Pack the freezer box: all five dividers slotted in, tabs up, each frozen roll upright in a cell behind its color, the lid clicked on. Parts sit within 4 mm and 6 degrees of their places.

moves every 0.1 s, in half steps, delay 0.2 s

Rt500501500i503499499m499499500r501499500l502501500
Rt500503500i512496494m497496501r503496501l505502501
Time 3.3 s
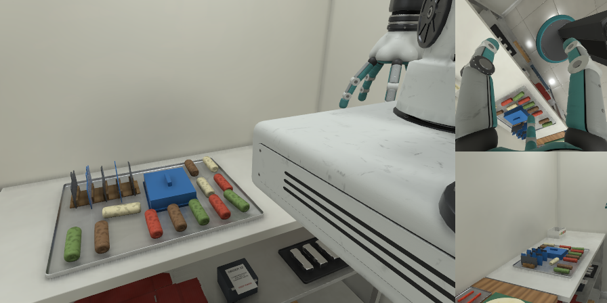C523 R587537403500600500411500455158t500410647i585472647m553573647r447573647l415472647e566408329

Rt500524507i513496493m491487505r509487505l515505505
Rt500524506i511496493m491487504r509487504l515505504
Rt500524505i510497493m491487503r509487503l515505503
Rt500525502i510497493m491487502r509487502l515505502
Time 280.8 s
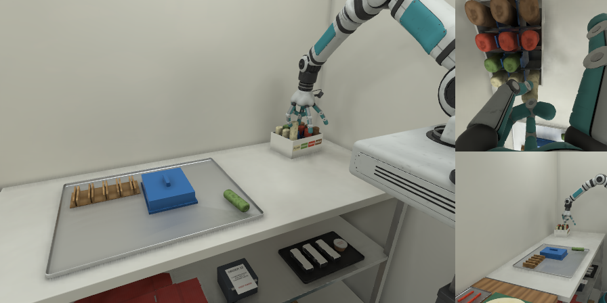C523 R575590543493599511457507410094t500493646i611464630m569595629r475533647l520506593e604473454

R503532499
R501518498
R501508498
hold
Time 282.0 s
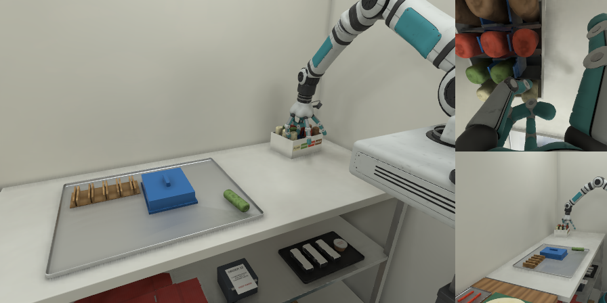C523 R575602543493599511457507410099t500490646i611464630m569595629r473536647l520506593e603479458

Rt500496500
Rr500501500
hold
hold
hold
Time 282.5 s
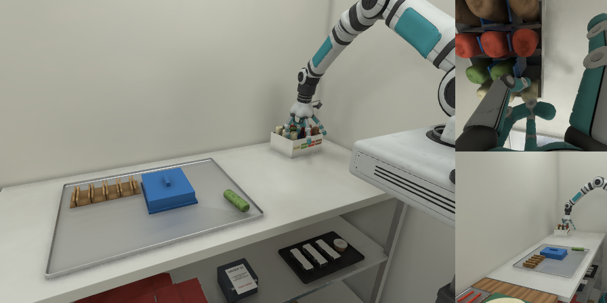C523 R575602543493599511457507410105t500484646i611464630m569595629r471539647l520506593e603479458

R501490498
R501482498
R503470497500502500500
R505462498498504499500
R511462504498512499500
R522470510498524499500
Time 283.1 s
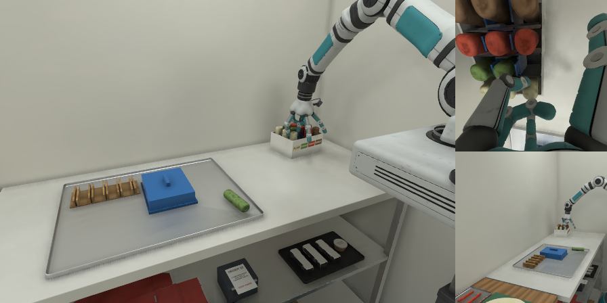C523 R575599543493599511457507410105t500484646i611464630m569595629r471539647l520506593e603477457

R534480517496538499500
R543488522494548498500
R547494524492554497500
R548494526494556500500
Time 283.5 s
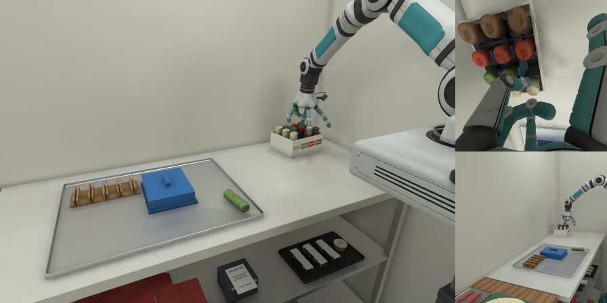C523 R580593545496599510441506419105t500484646i611464630m569595629r471539647l520506593e605475456

R550496527494558500500
R550496527494558500500
R548496526494554500500
R543496522495550502500
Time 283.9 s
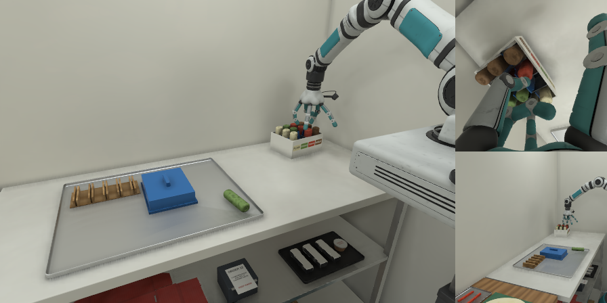C523 R590592551500600505413503451105t500484646i611464630m569595629r471539647l520506593e609480460

R532496518497538503500
R521496512497524501500
R511498504498512499500
hold
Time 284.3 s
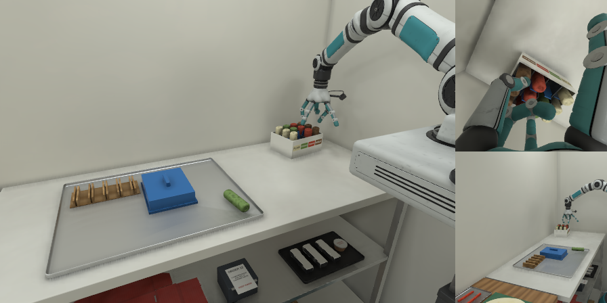C523 R599591556500600501401500486105t500484646i611464630m569595629r471539647l520506593e613485464

hold
hold
hold
R499498497
hold
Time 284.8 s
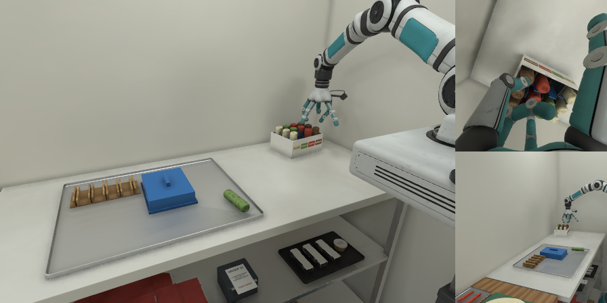C523 R601591557500600500400500491105t500484646i611464630m569595629r471539647l520506593e613487465

hold
hold
Rt500490499r506493500
hold
Rt500489500r506493500
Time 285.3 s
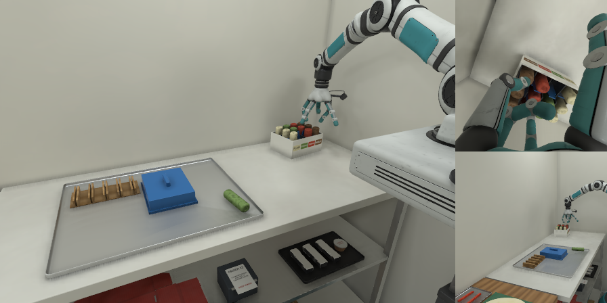C523 R600591557500600500400500491105t500484646i611464630m569595629r472539647l520506593e613487465

Rt500490501r505492499
Rt500493501
Rr503496500
hold
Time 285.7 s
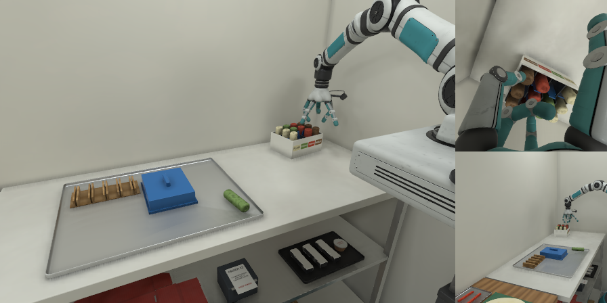C523 R600591557500600500400500491107t500469646i611464630m569595629r479529647l520506593e613487465

Rr501499500
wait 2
R501504498
R501512498
R501522498
R501528498
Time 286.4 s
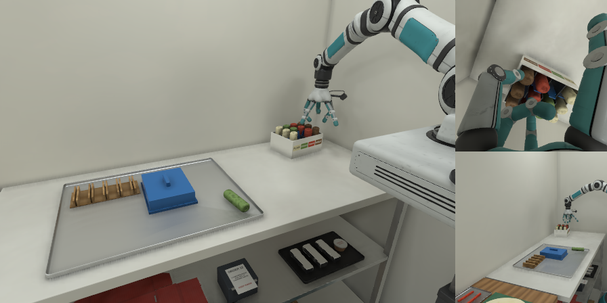C523 R600592557500600500400500491106t500467646i611464630m569595629r481527647l520506593e613487465

R501532498
R501530498
R501520498
R501512496
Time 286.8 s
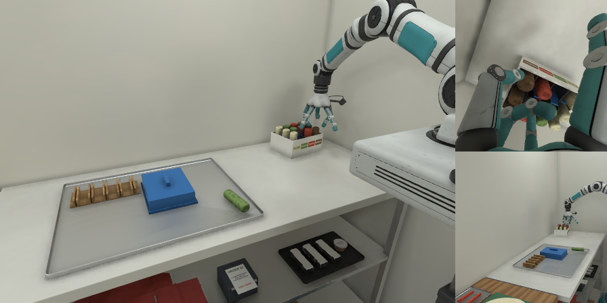C523 R600598557500600500400500491106t500467646i611464630m569595629r481527647l520506593e613490466

hold
hold
hold
R501498498t500510500r504495501
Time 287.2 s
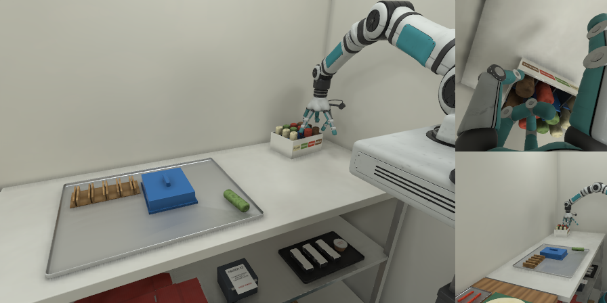C523 R600602557500600500400500491106t500467646i611464630m569595629r481527647l520506593e613492467

hold
Rt500508500r504494500
Rr504494499
Rt500502500
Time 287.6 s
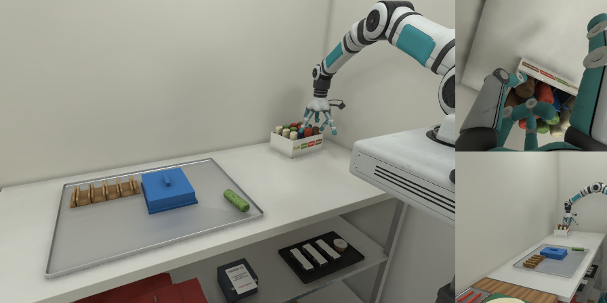C523 R600602557500600500400500491097t500476647i611464630m569595629r484523648l520506593e613492467

Rt500503500r504493498
Rt500504499r505491497
Rt500506498r505490496
Rt500507497r505489496
